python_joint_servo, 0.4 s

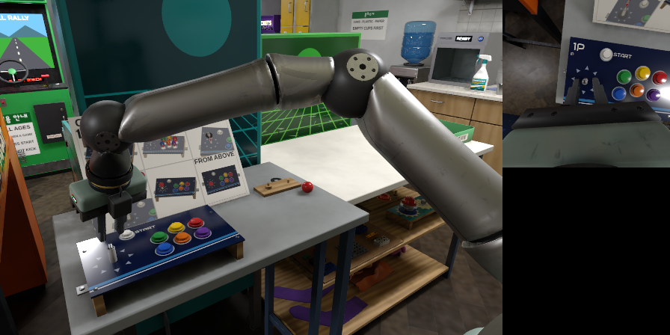R joints -12 48 56 75 -57 66 -120, 563 426 119, 34 8 -94, 22 -97 0, 24. Torso joints 451. Base. Camera -17 490 456, 78 -50 -38, -54 -84 -1
arm.servo_j([-0.203, 0.835, 0.973, 1.306, -0.996, 1.143, -2.101])
arm.gripper.move(0.024)
torso.move(0.451)
base.move(0.000, 0.000, 0.000)

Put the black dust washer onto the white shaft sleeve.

arm.servo_j([-0.167, 0.802, 0.909, 1.233, -0.889, 1.291, -1.870])
arm.gripper.move(0.026)
